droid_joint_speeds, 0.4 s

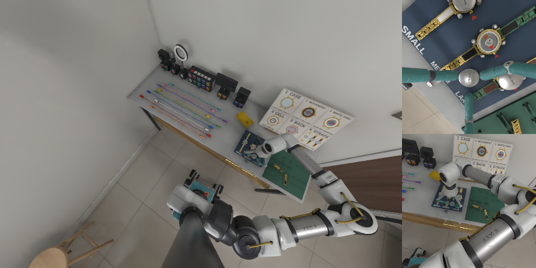R joints 111 55 -114 110 -87 76 -60, 483 -207 9, 0 0 -100, 39 -92 0, 38, tips 0 -25 168, 22 13 167, -22 13 167. Torso joints 254. Base. Camera 135 19 952, 31 18 -93, 49 -87 -1

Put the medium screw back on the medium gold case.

[-0.04, -0.01, -0.01, -0.01, -0.04, -0.04, 0.01, 0.78, 0.000, 0.000, 0.000, 0.000, 0.000, 0.000, 0.000, 0.000, 0.000, 0.000, 0.000, 0.000, 0.000]
